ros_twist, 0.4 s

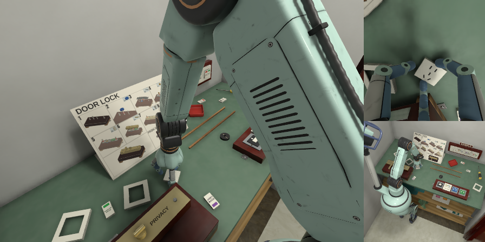R 411 10 16, 11 8 -99, -78 -61 -14, 50, tips 0 -30 145, 31 16 146, -30 15 146. Base. Camera 65 182 547, 65 -48 -60, -63 -77 -6

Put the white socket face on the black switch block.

twist: {linear: {x: -0.001, y: 0.000, z: 0.014}, angular: {x: 0.00, y: 0.00, z: 0.00}}
gripper: {position: 0.033}
thumb: {thumb_x: 0.000, thumb_y: 0.000, thumb_z: 0.000}
index: {index_x: 0.003, index_y: 0.002, index_z: 0.000}
middle: {middle_x: -0.003, middle_y: 0.002, middle_z: 0.001}
cmd_vel: {linear: {x: 0.000, y: 0.000}, angular: {z: 0.000}}
